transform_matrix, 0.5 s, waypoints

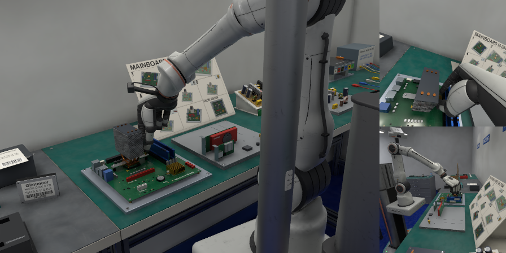R 559 138 64, 3 20 -98, 99 -14 1, 8, tips 21 45 176, 22 88 178, 9 60 100, -14 58 87, -31 56 79. Base. Camera -427 494 534, 82 -43 -38, -48 -88 -4
matrix: 0.138 0.990 0.034 0.559 0.970 -0.142 0.197 0.138 0.200 0.006 -0.980 0.064; gripper: 0.008; thumb: 0.021 0.045 0.176; index: 0.022 0.088 0.178; middle: 0.009 0.060 0.100; ring: -0.014 0.058 0.087; little: -0.031 0.056 0.079
base: 0.000 0.000 0.000

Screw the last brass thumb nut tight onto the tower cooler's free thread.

matrix: 0.138 0.990 0.032 0.546 0.970 -0.141 0.196 0.068 0.198 0.004 -0.980 0.093; index: 0.022 0.087 0.178; middle: 0.009 0.061 0.104; ring: -0.015 0.058 0.093; little: -0.030 0.056 0.083
